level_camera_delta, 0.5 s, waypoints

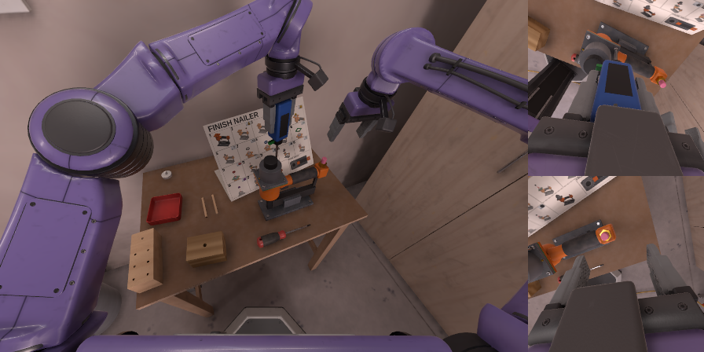R 229 310 427, -5 97 26, 98 0 19, 78. L 37 270 416, 0 100 2, 81 -1 59, 46. Base. Head 0 49. Camera 623, 0 75 66, 100 0 0

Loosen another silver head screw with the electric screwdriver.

R500502503500500500500 L500508502498500500490 B500500500
